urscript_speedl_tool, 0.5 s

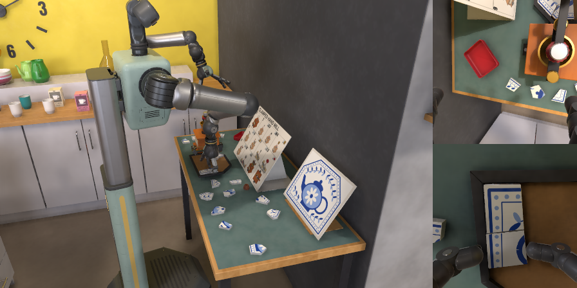R -48 879 1512, -1 100 -1, -33 0 94, 41, tips 0 -30 129, 23 103 129, 0 28 131, -23 102 130. L -40 579 1877, 34 94 -9, -92 32 -21, 126, tips 0 76 145, 23 -103 129, 0 -74 147, -23 -103 129. Base. Camera 903, -1 44 90, 100 3 0

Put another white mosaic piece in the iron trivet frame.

speedl(in_tool([0.006, -0.182, -0.061, 0.00, 0.00, 0.15]), a=5) # right
rq_move(164) # right
set_thumb([0.000, 0.000, 0.000]) # right
set_index([0.000, 0.000, 0.000]) # right
set_middle([0.000, 0.000, 0.000]) # right
set_ring([0.000, 0.000, 0.000]) # right
speedl(in_tool([0.000, 0.000, 0.000, 0.00, 0.00, 0.00]), a=5) # left
rq_move(0) # left
set_thumb([0.000, 0.000, 0.000]) # left
set_index([0.000, 0.000, 0.000]) # left
set_middle([0.000, 0.000, 0.000]) # left
set_ring([0.000, 0.000, 0.000]) # left
set_base([0.000, 0.000, 0.000])
